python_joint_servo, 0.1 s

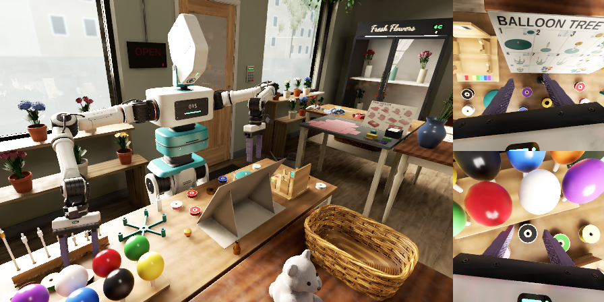R joints 97 89 -124 83 -96 41 -158, 430 -639 63, 36 -15 -92, -38 -92 0, 72. L joints 111 41 -105 110 99 -78 77, 450 153 243, 11 -6 -99, 18 -98 8, 72. Torso joints 402. Base. Camera 1174 -702 733, -68 63 -38, 67 74 3
right.servo_j([1.685, 1.547, -2.165, 1.451, -1.672, 0.720, -2.759])
right.gripper.move(0.072)
left.servo_j([1.931, 0.724, -1.836, 1.923, 1.733, -1.364, 1.346])
left.gripper.move(0.072)
torso.move(0.402)
base.move(0.000, 0.000, 0.000)

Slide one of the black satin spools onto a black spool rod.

right.servo_j([1.685, 1.548, -2.165, 1.452, -1.675, 0.721, -2.757])
left.servo_j([1.947, 0.891, -1.845, 2.004, 1.744, -1.408, 1.385])
